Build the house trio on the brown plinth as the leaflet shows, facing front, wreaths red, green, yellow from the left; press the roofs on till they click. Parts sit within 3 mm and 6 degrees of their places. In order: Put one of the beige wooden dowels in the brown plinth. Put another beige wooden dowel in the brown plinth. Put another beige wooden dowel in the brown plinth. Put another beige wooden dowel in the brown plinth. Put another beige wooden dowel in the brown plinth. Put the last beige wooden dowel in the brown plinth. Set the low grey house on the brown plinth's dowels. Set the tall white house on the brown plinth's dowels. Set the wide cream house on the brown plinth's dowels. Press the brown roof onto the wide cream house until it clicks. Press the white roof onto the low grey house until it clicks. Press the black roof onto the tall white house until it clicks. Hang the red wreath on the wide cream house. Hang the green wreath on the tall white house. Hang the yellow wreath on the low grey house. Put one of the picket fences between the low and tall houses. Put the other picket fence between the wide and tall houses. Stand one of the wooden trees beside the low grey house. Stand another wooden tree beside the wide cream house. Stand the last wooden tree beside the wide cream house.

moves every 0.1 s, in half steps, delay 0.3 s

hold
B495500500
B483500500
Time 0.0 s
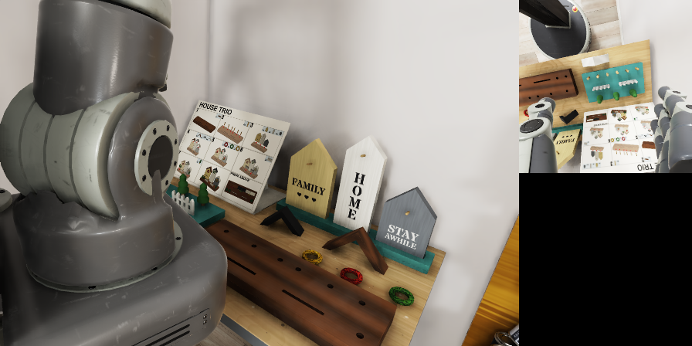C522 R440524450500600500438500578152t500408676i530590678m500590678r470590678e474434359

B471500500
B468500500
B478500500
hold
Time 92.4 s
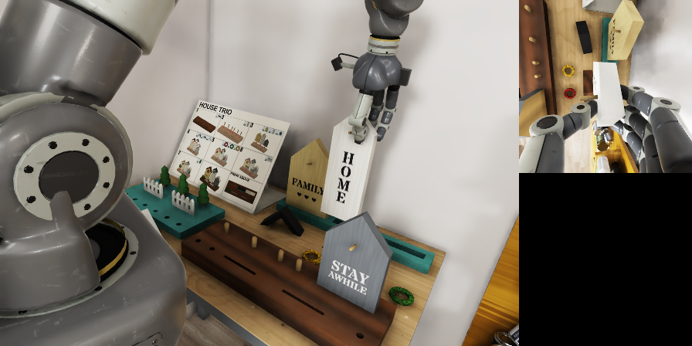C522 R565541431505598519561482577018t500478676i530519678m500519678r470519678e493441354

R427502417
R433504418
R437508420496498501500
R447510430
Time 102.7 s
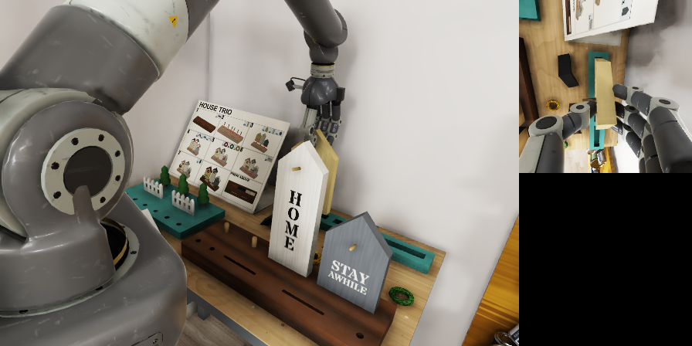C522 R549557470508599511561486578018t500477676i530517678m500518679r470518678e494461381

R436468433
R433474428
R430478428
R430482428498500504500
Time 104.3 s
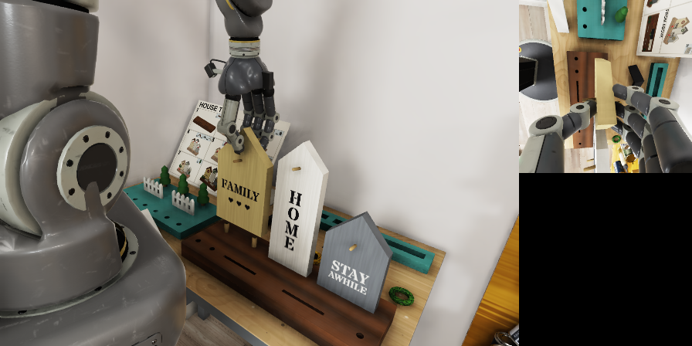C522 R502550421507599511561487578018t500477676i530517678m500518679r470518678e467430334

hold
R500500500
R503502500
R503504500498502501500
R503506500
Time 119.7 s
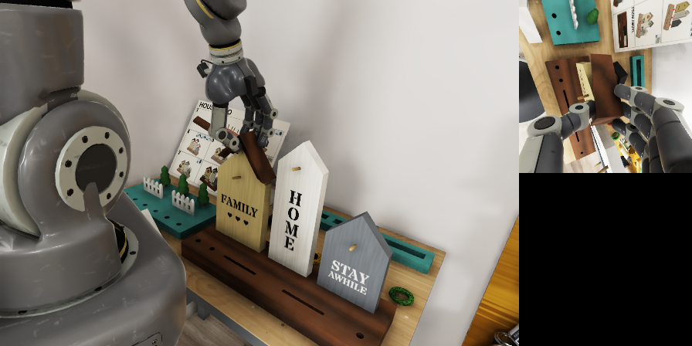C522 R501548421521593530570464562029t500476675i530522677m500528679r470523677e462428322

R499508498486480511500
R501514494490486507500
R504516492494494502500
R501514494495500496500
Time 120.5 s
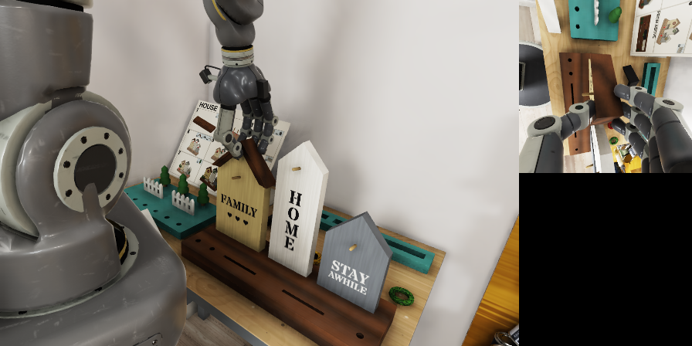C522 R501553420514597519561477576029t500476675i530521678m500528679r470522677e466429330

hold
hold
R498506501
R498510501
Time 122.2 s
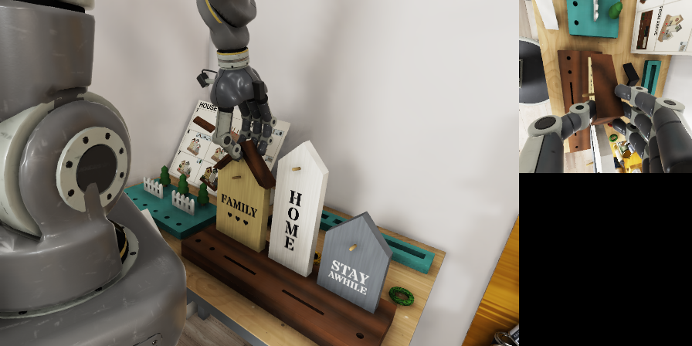C522 R501553420515597518561476576029t500477675i530522677m500529679r470523677e466429331

Rt500499500i500501500m500501500r500501500
Rt500498500i500503500m500502500r500503500
Rt500497500i500504500m500503499r500504500
Rt500494500i500507500m500504499r500506500
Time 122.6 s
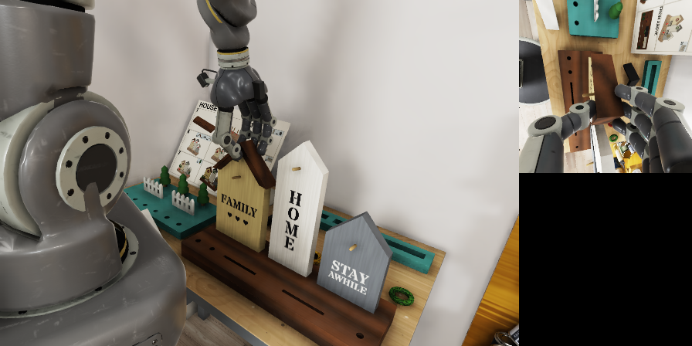C522 R501553420515597518561477576031t500476675i530523678m500530680r470523677e466429331

Rt500487500i500515500m500510498r500515500
Ri500516500r500516501
Rt500491500i500511500m500505499r500513501
Ri500502501m500498500r500502501
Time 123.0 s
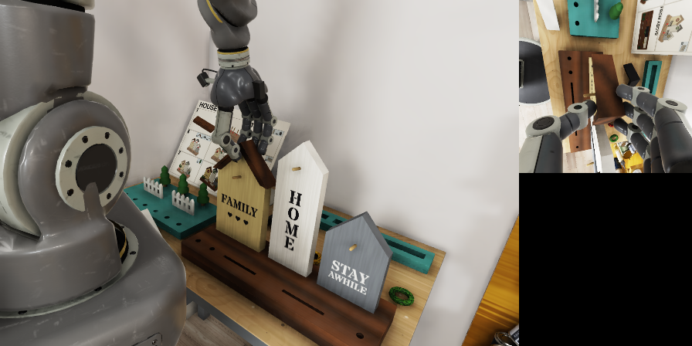C522 R501553420515597518561477576040t500472675i530527677m500535679r470527677e466429331

hold
Rr500496500
Rr500498500
Ri500499500
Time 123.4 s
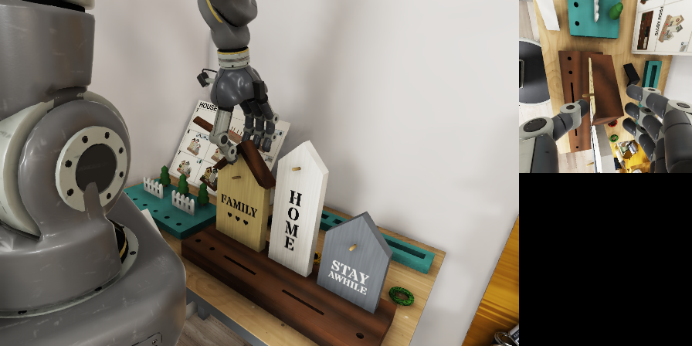C522 R501553420515597518561477576055t500461675i530539678m500539678r470540678e466429331

hold
R500498500
R500490500
R500480500
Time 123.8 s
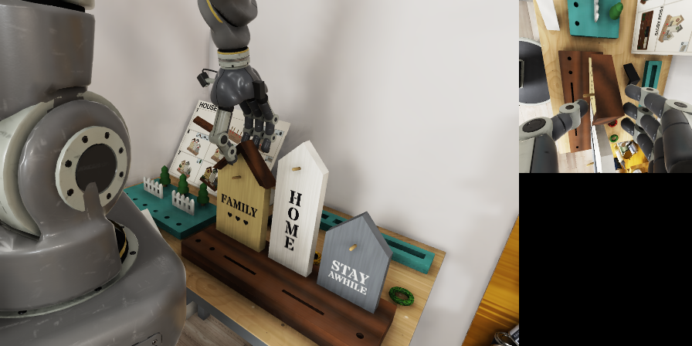C522 R501553420515597518561477576054t500461675i530538678m500538678r470538678e466429331

R500466500
R500454500
R494458502
R484470505
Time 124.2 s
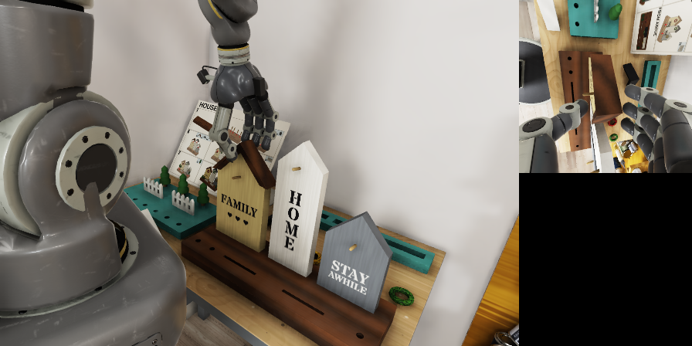C522 R501550420515597518561477576054t500461675i530538678m500538678r470538678e465429328

R463484511497498500500
R444498515
R426518521498498501500
R417534523497498502500t500497501i500502500m500502500r500502500
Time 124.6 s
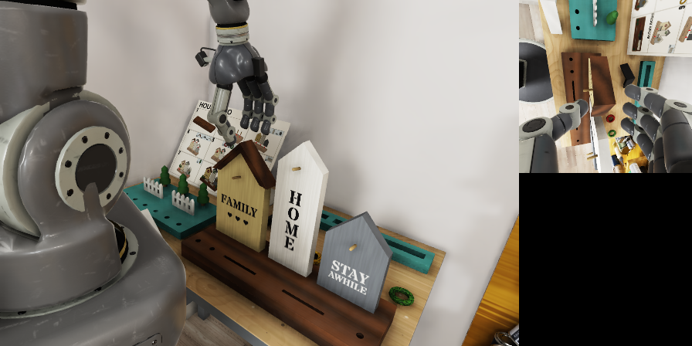C522 R498542421515597518561477576054t500461675i530538678m500538678r470538678e463428325

R417552520498498504500
R419564516498498504500t500498500
R426574511496498505500
R432580509
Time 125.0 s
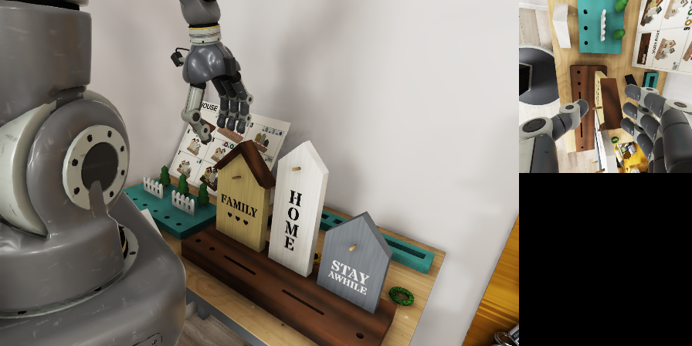C522 R482547425514598516560479577055t500460676i530538678m500538678r470539678e463429331

R435582507498500504500
R432578504498500504500e486520564
R430576503498500504500e477522563
R428574505
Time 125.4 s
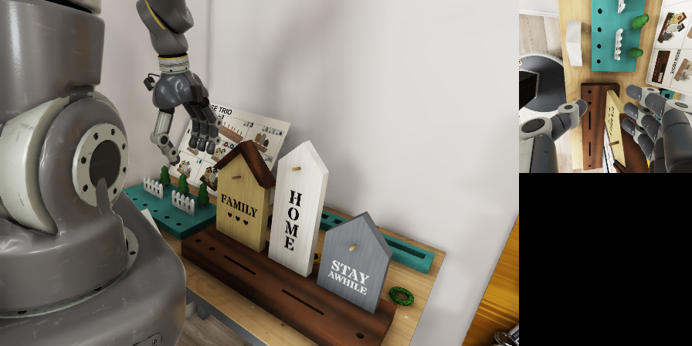C522 R466564428511598513560483578058t500459676i530539678m500540678r470540678e463432345

R426570506500498503500
R429564506500498503500
R444558505
R460550503
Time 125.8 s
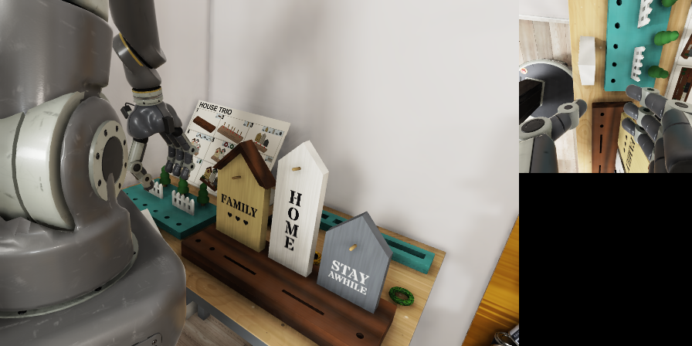C522 R450581429509599511560485578058t500459676i530539678m500540678r470540678e457438360

R478536501
R493522500
R500510500
hold
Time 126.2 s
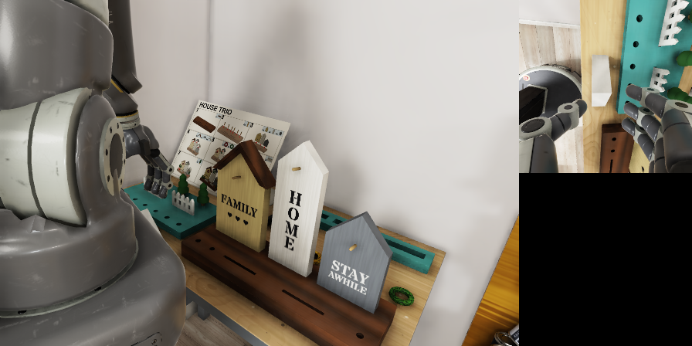C522 R439593430509599511560486579058t500459676i530539678m500540678r470540678e451444369

hold
hold
R500506500
R500514500
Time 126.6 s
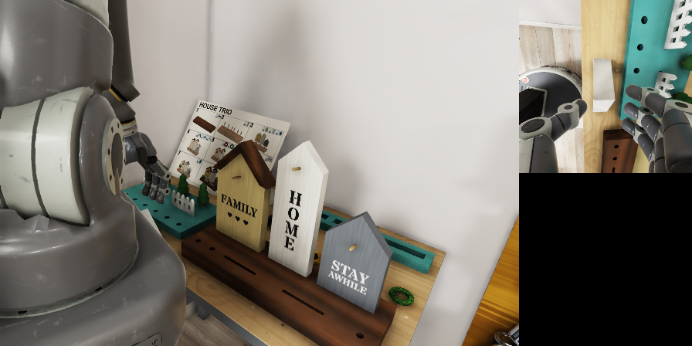C522 R438595430508599511560486579058t500459676i530539678m500540678r470540678e450444370

R498528501
R500538503
R501538502
R501532502t500504500i500495500m500496500r500496500
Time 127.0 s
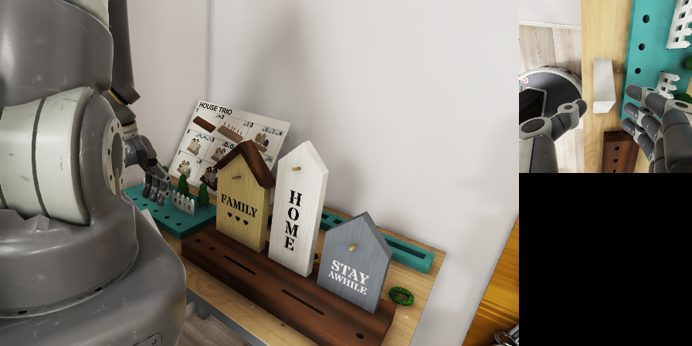C522 R438598430508599511560486579058t500459676i530539678m500540678r470540678e449446372

R500524500t500505500m500495500r500495500
R500518500i500494500m500495500r500495500
R502508499t500505500i500494500m500495500r500495500
Rt500505500i500494500m500495500r500495500
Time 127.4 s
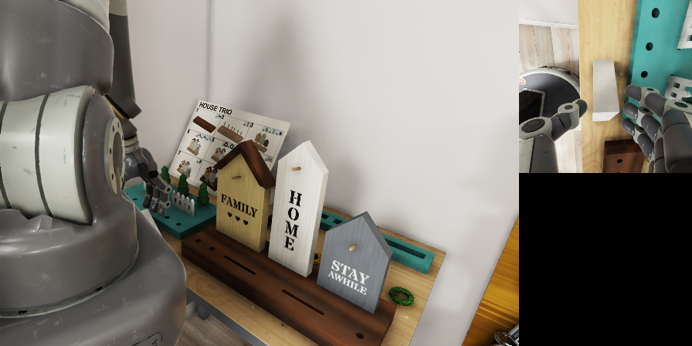C522 R438605431508599511560486579053t500461676i530536678m500537678r470537678e447450377

Rt500505500i500494500m500495500r500495500
Rt500505500i500494500m500495500r500495500
Rt500505500i500494500m500495500r500495500
Rt500505500i500494500m500495500r500495500
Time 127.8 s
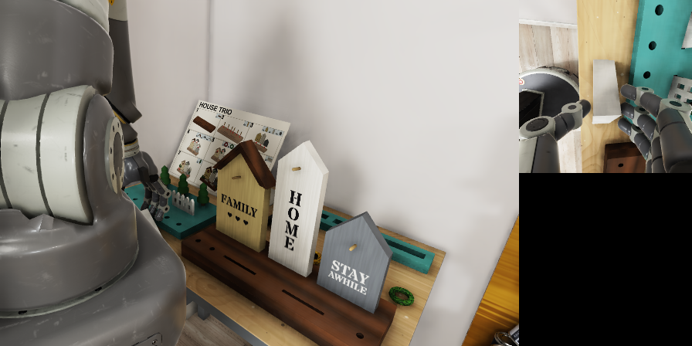C522 R438607431508599511560486579040t500467676i530529678m500531678r470531678e447451378

Rt500505500i500494500m500495500r500495500
Rt500499500i500494500m500499500r500495500
Rt500499500i500500499r500495500
Rr500495500
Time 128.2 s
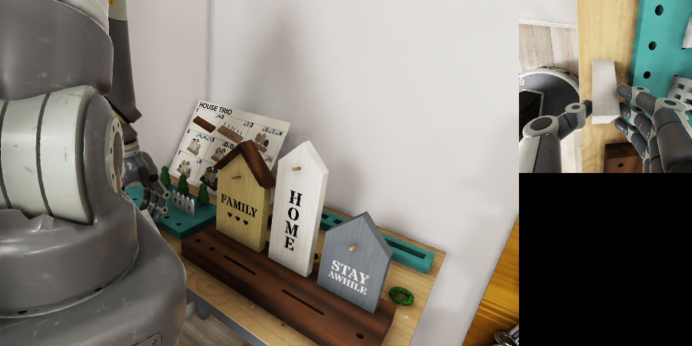C522 R438607431508599511560486579033t500470676i530524679m500527678r470526678e447451378

Rt500503499i500497499m500498499r500500499
Rt500514496i500491498m500493498r500496498
Rt500520493i500488497m500490497r500493497
Rt500518494i500491497r500492498
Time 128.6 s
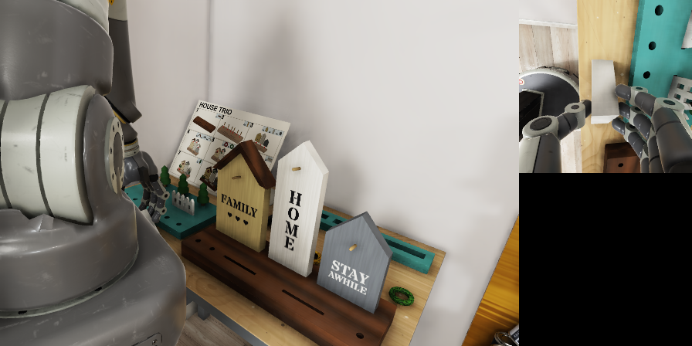C522 R438606431508599511560486579033t500469676i530522678m500526678r470522678e447451378

Rt500519493i500490497m500488496r500492497
Rm500487496r500492498
hold
hold
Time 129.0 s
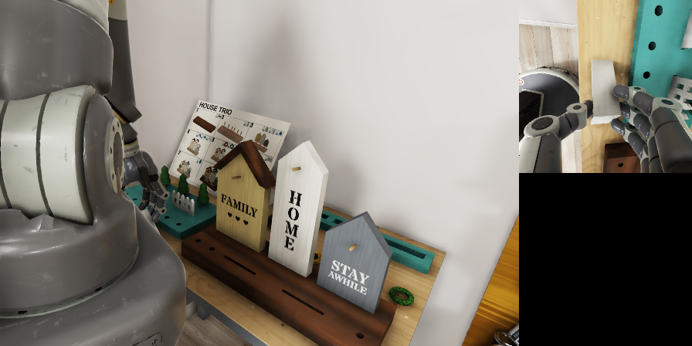C522 R438606431508599512560486579030t500473675i530520678m500526678r470520677e447451378

R499492498t500521492i500488496m500485495r500492498
R500480500t500524491i500487496m500484495r500491498
R503462500t500519494i500490497m500486496r500493499
R508446497t500516494m500487496r500494498
R520428493t500516495
R535416486498502501500t500517494i500489496m500485495
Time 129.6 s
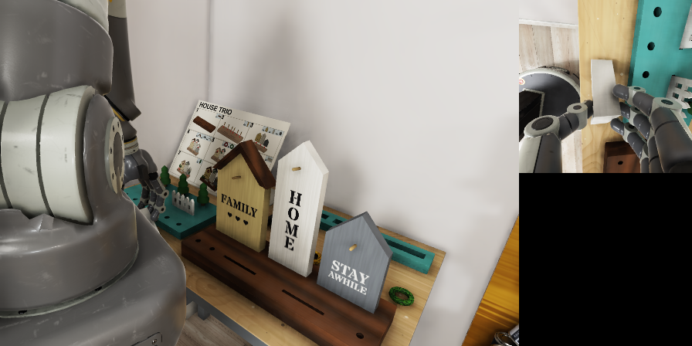C522 R438603431508599511560486579030t500473675i530520678m500527678r470520677e448448375

R552416476t500520493i500488496m500484495r500492498
R565422466497502502500t500522491i500486495m500482494r500490497
R572430455t500523491
R578436451496500501500
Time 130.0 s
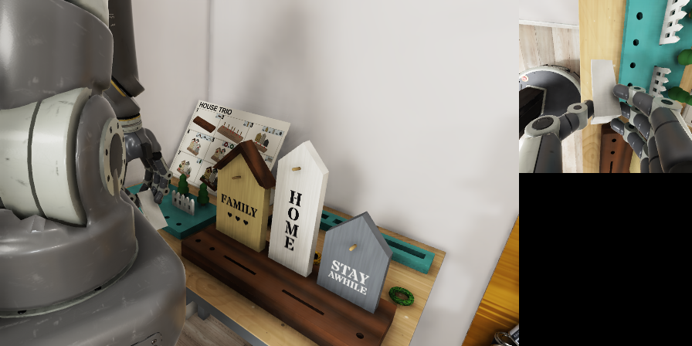C522 R444587428508599511561486578030t500473675i530520678m500527679r470520677e456439361

R580444447494500502500
R580452444494502502500
R583456441494502502500
R585458440
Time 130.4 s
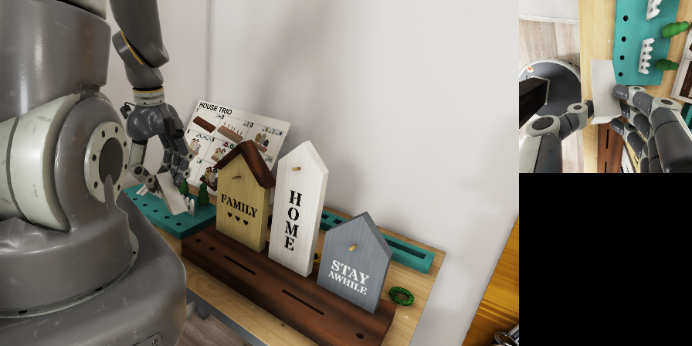C522 R462571417506599509561489578030t500473675i530520678m500527679r470520677e462431342

R587460439496500501500
R585464437496500501500
R587464439496502501500
R588466440
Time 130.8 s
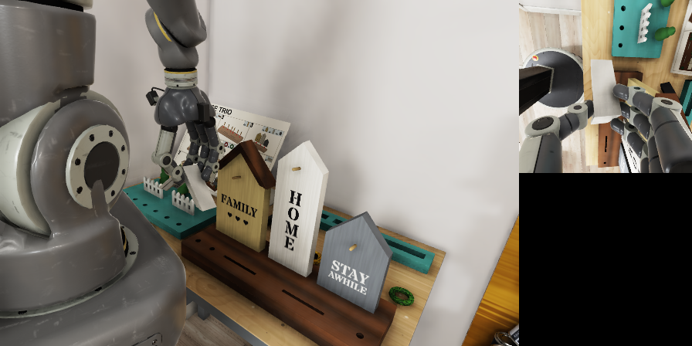C522 R480561404505600507561492578030t500473675i530520678m500527679r470520677e462428325

R589466442
R589464442496502498500
R592464442
R592464445499502498500
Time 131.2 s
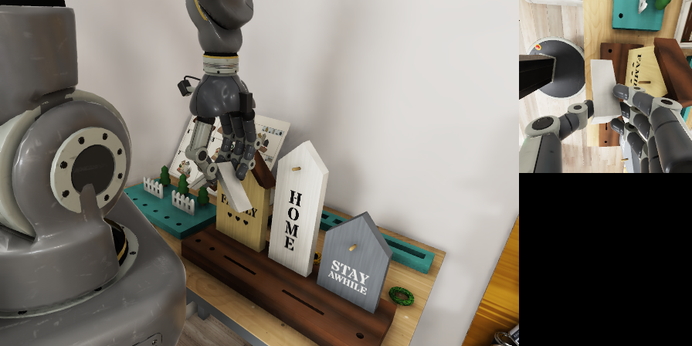C522 R497555392504600506562493578030t500473675i530520678m500527679r470520677e460428314

R594464448500502497500
R596462452502504496500
R597460459505504496500
R597460466506504495500i500485494m500481493
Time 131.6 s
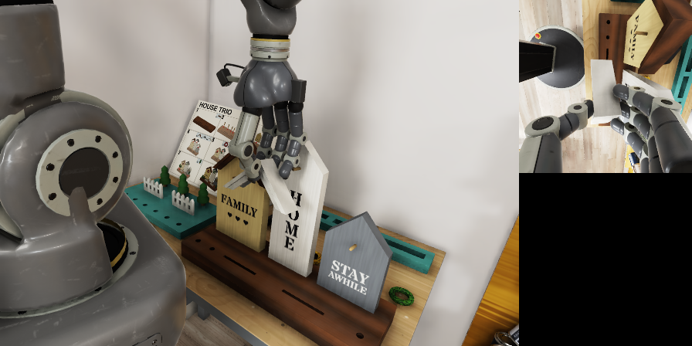C522 R516547380504600506563493577030t500473675i530520678m500527679r470520677e459428310

R596464474510506493500
R592470485514506492500
R579484498516506491500
R563502510516508491500
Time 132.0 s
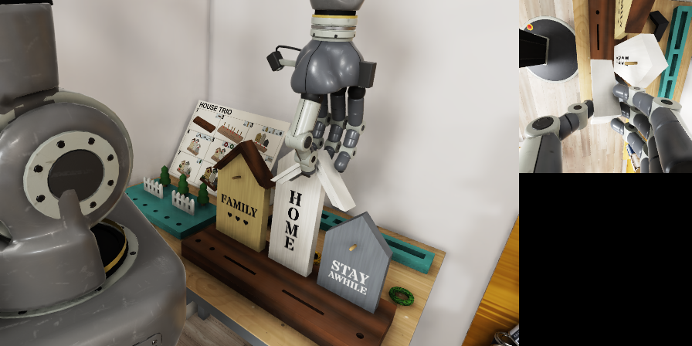C522 R538538372507599511565488575030t500473675i530520678m500527679r470520677e461428311

R546526518516508491500
R530546520514506492500
R518568517512506493500
R508582511511506494500
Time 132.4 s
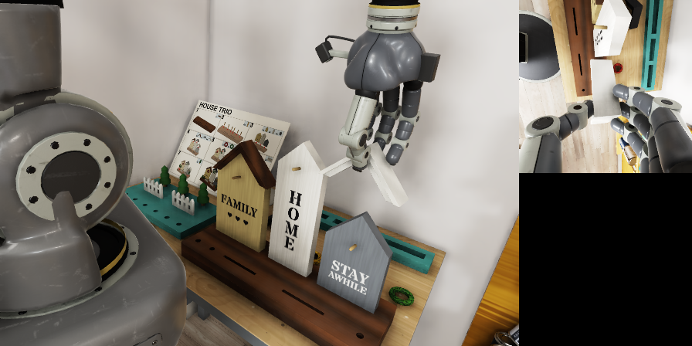C522 R554536373513597522568475569030t500473675i530520678m500527679r470520677e466428316

R502574506
R498560501503502498500
R497542500
R497528500
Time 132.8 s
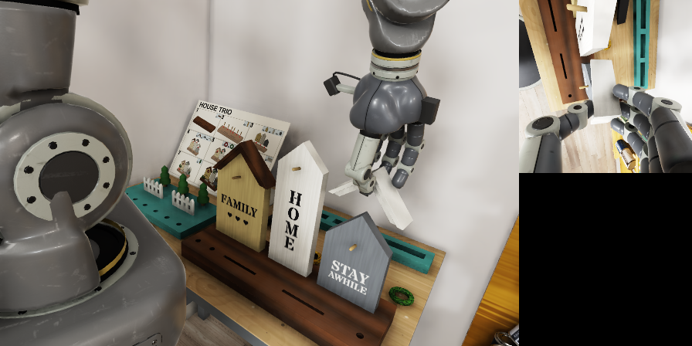C522 R558551376517594528569468565030t500473675i530520678m500527679r470520677e473429324

R499512498t500520493i500486495m500482494r500492498
R499504498t500515496i500489496m500485495r500495499
hold
Rt500515495
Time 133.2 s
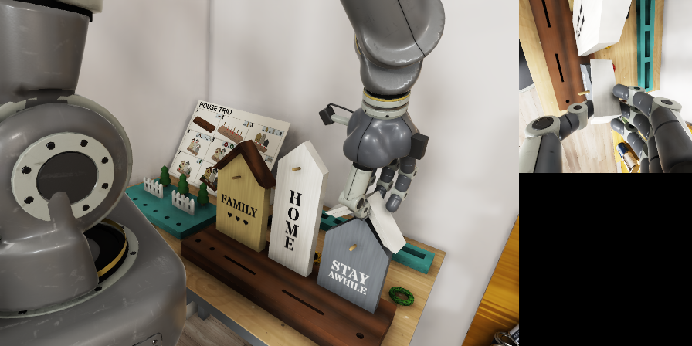C522 R558559376518594529569467564030t500473675i530520678m500527679r470520677e476430328

Rr500496499
R498502501
R497504502
R498506504500502500500
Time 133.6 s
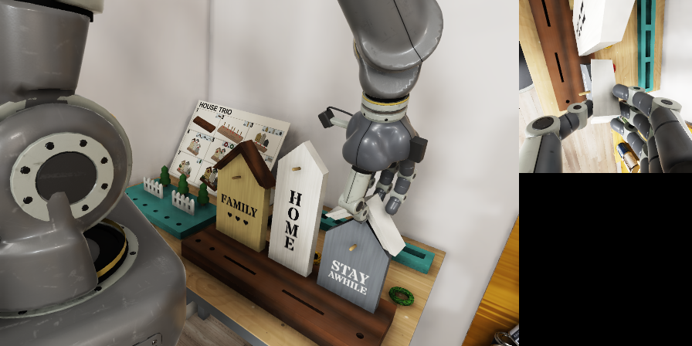C522 R558559376518594529569466564030t500473676i530519678m500526679r470520677e476430327

R498508504
R495506504
R495506504
R498502504
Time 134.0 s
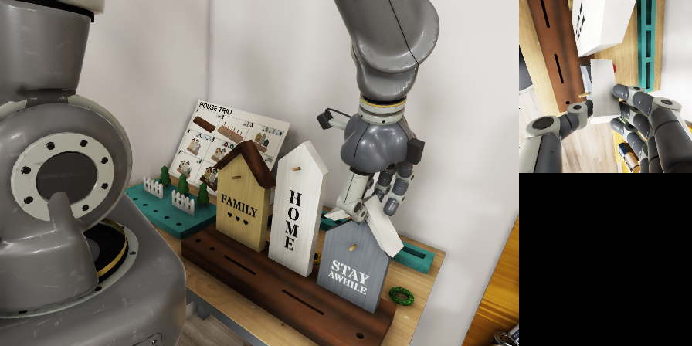C522 R557561377519594529570466563030t500473676i530519678m500526679r470520677e476430328

R504502505
R506500508
R506500508
R502502506495492504500
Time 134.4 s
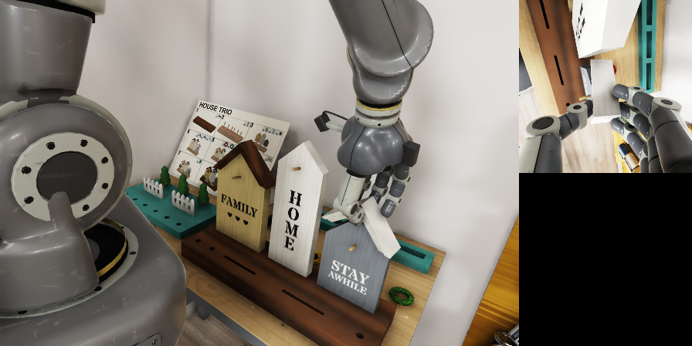C522 R557562378519594529570466563030t500473676i530519678m500526679r470520677e477430329

R498504504489486508500
R500506503486480511500
R498508501486478511500t500517494m500485494
R500514497489486506500t500520493i500488495m500483493r500494498
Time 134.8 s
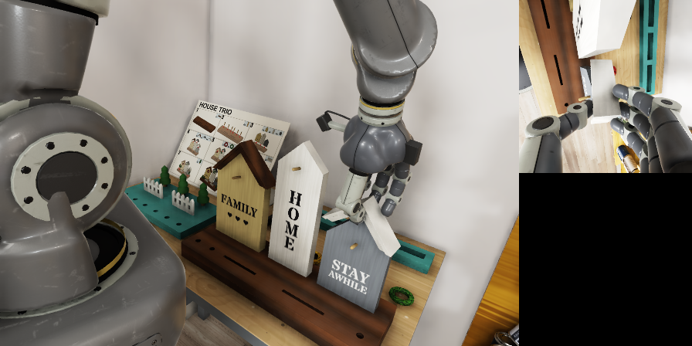C522 R557562379515595526567471568030t500473676i530519678m500526679r470520677e479431332

R502516493494496499500t500519493
R501514494495500494500t500516495i500490496m500485494r500496499
R497510500494500492500
hold
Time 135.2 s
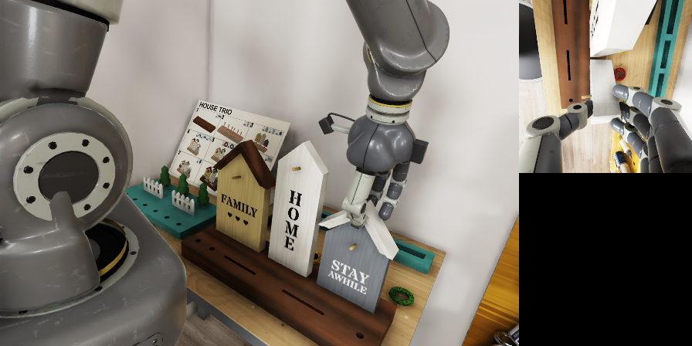C522 R558565378509598519561479577030t500473676i530519677m500526678r470520677e482432336

R498502501
R500502500499500498500
hold
Rt500517494i500489496
